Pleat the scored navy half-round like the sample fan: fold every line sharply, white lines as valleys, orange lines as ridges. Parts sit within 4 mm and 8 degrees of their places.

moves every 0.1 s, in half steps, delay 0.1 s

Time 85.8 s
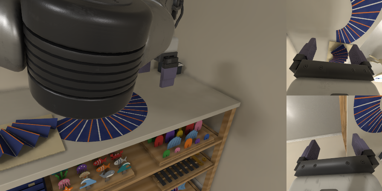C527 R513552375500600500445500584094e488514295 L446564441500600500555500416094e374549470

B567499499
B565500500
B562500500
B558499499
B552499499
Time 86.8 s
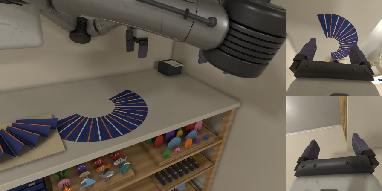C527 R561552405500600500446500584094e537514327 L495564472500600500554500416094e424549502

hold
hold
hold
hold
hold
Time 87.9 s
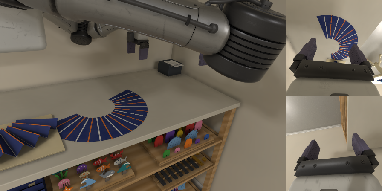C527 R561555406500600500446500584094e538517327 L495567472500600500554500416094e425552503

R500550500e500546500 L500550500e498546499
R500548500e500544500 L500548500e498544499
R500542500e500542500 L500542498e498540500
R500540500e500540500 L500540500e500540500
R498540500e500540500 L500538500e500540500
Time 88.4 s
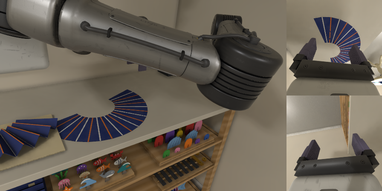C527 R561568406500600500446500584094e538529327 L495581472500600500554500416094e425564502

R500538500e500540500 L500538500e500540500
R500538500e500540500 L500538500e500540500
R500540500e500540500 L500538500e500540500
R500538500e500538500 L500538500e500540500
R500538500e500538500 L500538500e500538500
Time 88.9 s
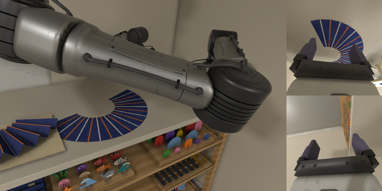C527 R561579406500600500446500584094e538540327 L495591472500600500554500416094e425575502

R500530500e500534500 L500532500e502536501
R500520500e502526500 L500520500e505528503
hold
hold
hold
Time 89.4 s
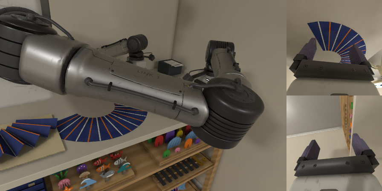C527 R561586406500600500446500584094e539548327 L495598472500600500554500416094e426583503

hold
hold
R493508496501504506500 L505502478500508500500e508492500
R485514491503510514496 L511506454500516500500e521480501
R480522484505516521500 L517508428500524500500e537466501
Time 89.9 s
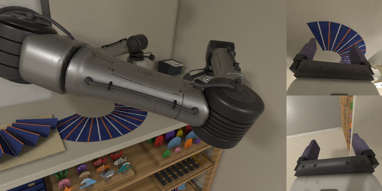C527 R560586405498600500447499585094e538548327 L495598470500600500552500415094e426582503

R475526484508518525494 L516510416500530500500e547458499
R471528483509520527500 L507510422500534500500e541460498
R471528483507520529500 L493510440500534500500e525468502
R469530483510520531497 L478510460498536500500e512466514
R471532483509522529494 L467510473498538500500e499474519
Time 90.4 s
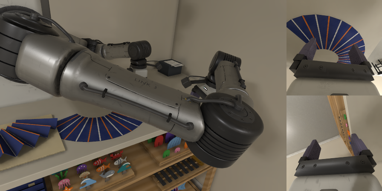C527 R553593401476597509464482592088e536553320 L497601451500600501527501404094e436572502

R471530483509522529500 L462510479500538500500e491490513
R470530481508520531500 L460510479500538500500
R470528481508520531500 L462510479498536500500
R473528484509520529495 L462510481500536500500
R473526484509520527500 L462510481500536500500
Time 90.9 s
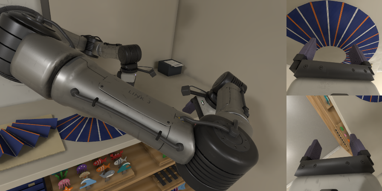C527 R545601396453585524490468594082e531559311 L487603444500600500491500400094e435569506

R473526484507520527497 L462510481500538502500
R473528482507520529500 L462510479500538502500
R473528482510522531500 L462508479500538500500
R473528482510522531500 L462510479500538500500
R473528484509520529495 L462510479500538500500
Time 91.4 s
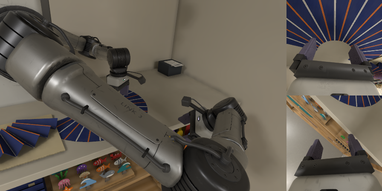C527 R538609391439567541519462591074e525565303 L477606439500600500457500410094e433570507

R475526484507520529500 L462510479500536500500
R475526484507520529500 L462510479500536500500
R475526484509520527500 L462510481498536500500
R477524483509520527495 L465508482499534502500
R477526483507520529500 L474506486500526502500
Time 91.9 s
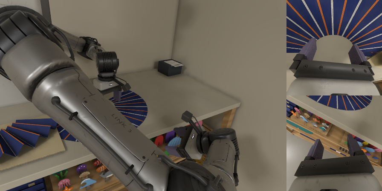C527 R531616387433546558546464581069e519570295 L466609433501600500428500431094e432571507

R479524483507520527500 L485504491500516500500
R485516489504514517500 L493502496500508500500
hold
hold
hold
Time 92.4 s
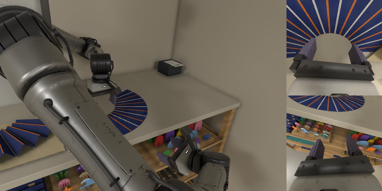C527 R526621383435530569563470572064e513574291 L462610431500600500419500442094e432572506

R490512492505508511497 L499526502500496500500
R480524484508518525495 L497550505
R475528482507520529500 L496548501500498500500
R477526483507520529500 L498534500
R482522484509520529497e459532484 L502522501
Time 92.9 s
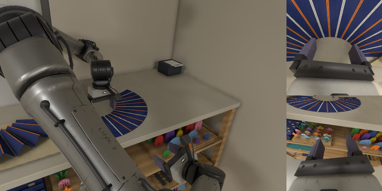C527 R523625381439518577574477564059e509577288 L462618431500600500420500440094e429575506

R482522484508518525500e453536485 L500516502
R487516489504512516500
hold
hold
hold
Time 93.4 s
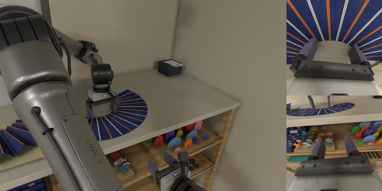C527 R519629378448503585584488552056e501583285 L462620431500600500420500440094e428576506

hold
hold
R498500500
R496500501
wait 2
R500500498
hold
R498502499501502504500 L505508503
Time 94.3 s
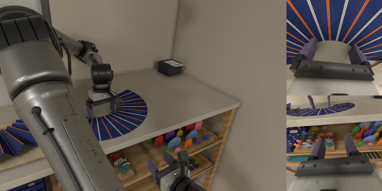C527 R519629378447503585584488553056e501583285 L462620431500600500420500440094e428576506

R495506495502504508500e485512498 L514508507
R495508495502504508500 L531508515
L545508524
L554508528
R502498500 L556508527
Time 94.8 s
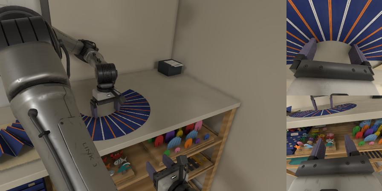C527 R518630377449500586586492551056e499585285 L467620434500600500420500440094e429575506

L548508525e513484501
L536508520
L524508513
L512508505
hold
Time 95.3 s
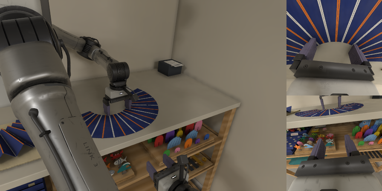C527 R518630377449500586586491551056e499585285 L478620439500600500420500440094e432571507

L502508501
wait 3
R502500500
hold
hold
L511508501500490500500
L519508503500482500500
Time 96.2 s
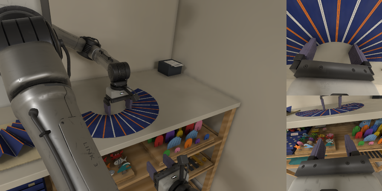C527 R518630377449500586586491551056e499585285 L479620439500600500420500440094e432571507

L531510507500472500500
L537510507500464500500
L539510509500462500500
L538510511500460500500
L536510512500460500500
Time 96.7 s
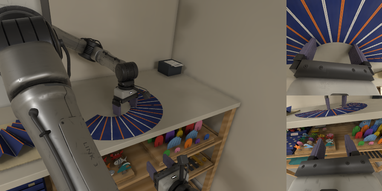C527 R518630377449500586586491551056e499585285 L486620441500600500438500422094e434572504

L536510512500460500500
L534510512500462500500
L532510513500462500500
L531510515500460500500
L529510516500460500500
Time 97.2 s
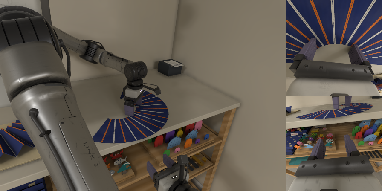C527 R518630377449500586586491551056e499585285 L496620444500600500473500404094e436574501

L527510516500460500500
L524510515500462500500
L519510512500468500500
L513510509500476500500
L508510506e502498500
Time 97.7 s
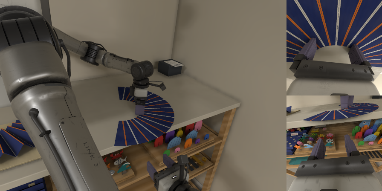C527 R518630377449500586586491551056e499585285 L502620448500600500505500400094e438576499

hold
L500510502500498500500
hold
L500510502500498500500
L501510504500492500500
L506510509500486500500
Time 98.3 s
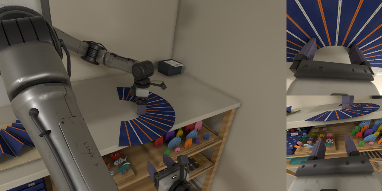C527 R518630377449500586586491551056e499585285 L503620448500600500508500400094e438575499

L509510512500478500500
L510510516500474500500
L511510518500472500500
L511510518500470500500
L508510516500468500500
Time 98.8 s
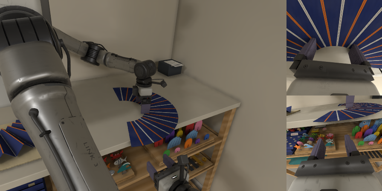C527 R519630377449500586586491551056e499585285 L505620451500600500527500404094e438576498

L506510515500470500500
L505510513500476500500
L502508510500482500500
L502498508
L499486504500496500500
